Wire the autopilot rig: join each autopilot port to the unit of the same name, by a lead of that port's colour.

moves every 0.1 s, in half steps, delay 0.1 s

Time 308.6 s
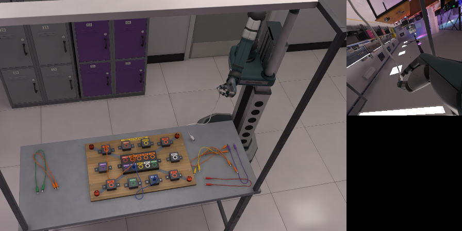C551 R594854582421461453550502413005t513533624i516560625m507545564e638795676

R554538495518484469500t502512496i502488496
R546536492519486467500
R534534490519490467500
R522532490519494467500t502512497
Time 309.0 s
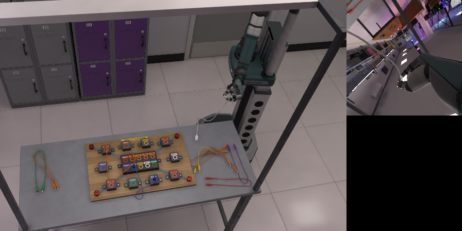C551 R604863580420486441559500419004t513533624i516560625m507545563e643793682

R512530488518498464500
R503526488518500464500
R495524485518504464500
R486522485517506466500
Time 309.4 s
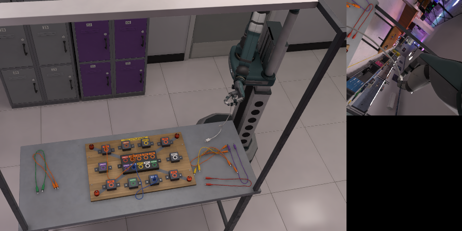C551 R606870578421514440560496420004t513533624i516560625m507545563e644791685

R480520483516510465500
R475520483516512465500t502510497i501491497
R473520482516512465500t502508498i501492498
R472520481515514467500t502510497i501491497
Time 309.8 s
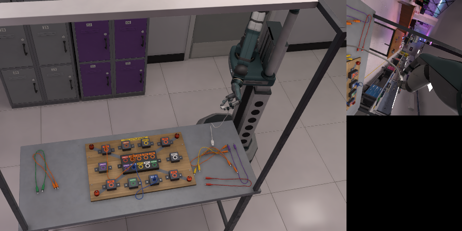C551 R601876575424541449552492415004t513533624i516560625m507545563e644791686

R469520482515516467500t501506498i500494498
R469518482515516467500t501504499i500495499m500500501
R470518480514518469500
R468520479514518469500t501505499m500500502
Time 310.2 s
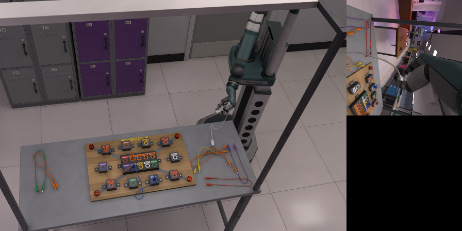C551 R595881571432563463540490409005t513533624i515561625m507545563e641793682

R466522478512520468500i501495498
R466522478509522468500
R466522478508522470500
R465524477506524471500
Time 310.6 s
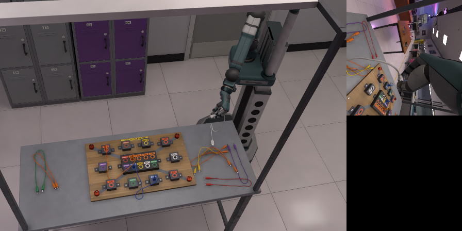C551 R589886567444580478523490403005t513532624i516561625m507545565e637796675

R465524477504526473500
R465524477503526471500
R465524477500528472500
R466526478497528473500
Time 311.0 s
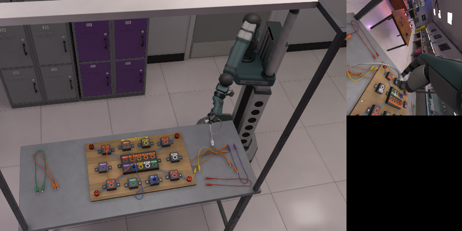C551 R582892562459591490503491400005t513532624i516561625m507545565e632802667

R466528478496528475500
R465528480494528475500
R467526481493530477500
R467526481490530478500
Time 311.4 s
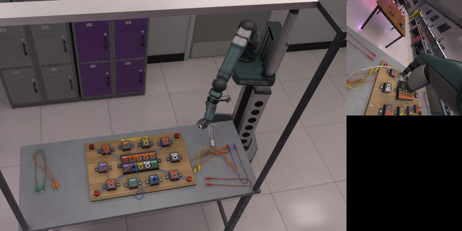C551 R576898558476597495480490403005t513532624i516561625m507545565e627808660

R469526482487530479500
R468528484486530480500
R470528485484530479500
R470526485483528481500
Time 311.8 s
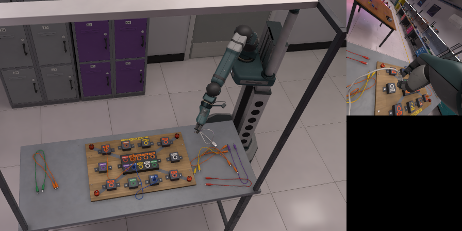C551 R570904554490599490457486411005t513532624i516561625m507545565e622814656

R471526486483528481500
R470528487483528481500
R470528487482530480500
R470528487482528480500
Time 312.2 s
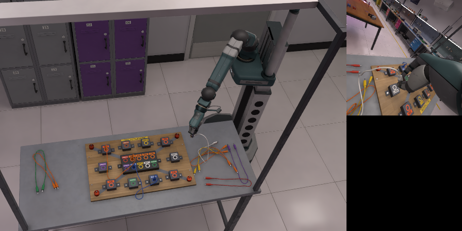C551 R564909550501598479438484423005t513532624i516561625m507545565e618820652

R470530487482528480500
R469530489482528480500
R469530489482528480500
R471530490482528480500
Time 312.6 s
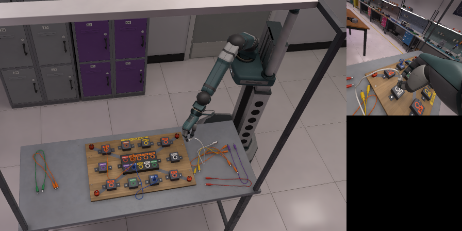C551 R558916547510593465421486440005t513532624i516561625m507545565e614826650

R471532490480528479500
R471532490480526479500
R470532492482526480500t501506499
R472532493482526480500
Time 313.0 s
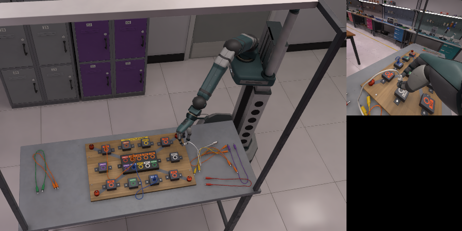C551 R553922544516585450409492458005t513532624i516561625m507545565e610833647

R475530492481524482500
R482524494485518486500
R488514497492512490500
R493506500496506495500
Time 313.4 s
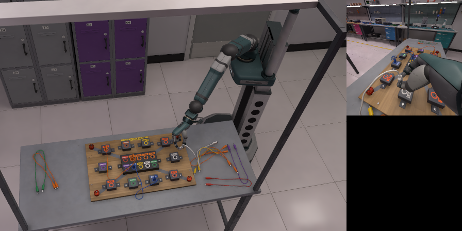C551 R548928541517577438404500473005t513533624i516561625m507545565e607840645

hold
hold
hold
R497508501
R493518500
